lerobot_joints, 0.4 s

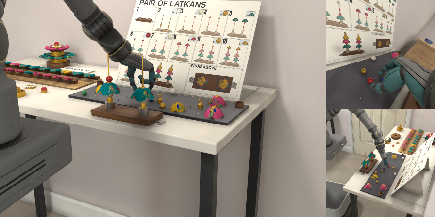R joints -19 42 -21 96 -43 26 122, 590 -55 43, 29 12 -95, 30 -95 -3, 16, tips 13 19 105, 13 59 106, 6 37 62. Torso joints 464. Camera -422 -512 344, 89 35 -31, 36 -93 0
{"j1.pos": -19.2, "j2.pos": 42.4, "j3.pos": -20.8, "j4.pos": 96.1, "j5.pos": -43.4, "j6.pos": 26.5, "j7.pos": 121.8, "grip.pos": 20, "thumb_x.pos": 13.0, "thumb_y.pos": 19.0, "thumb_z.pos": 104.7, "index_x.pos": 13.2, "index_y.pos": 59.2, "index_z.pos": 105.5, "middle_x.pos": 5.6, "middle_y.pos": 36.6, "middle_z.pos": 62.0, "t1.pos": 463.9}

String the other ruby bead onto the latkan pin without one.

{"j1.pos": -18.6, "j2.pos": 47.9, "j3.pos": -20.1, "j4.pos": 91.1, "j5.pos": -42.4, "j6.pos": 26.3, "j7.pos": 122.5, "grip.pos": 20, "thumb_x.pos": 13.2, "thumb_y.pos": 18.9, "thumb_z.pos": 104.7, "index_x.pos": 13.1, "index_y.pos": 58.8, "index_z.pos": 105.5, "middle_x.pos": 5.6, "middle_y.pos": 36.4, "middle_z.pos": 61.7, "t1.pos": 463.9}
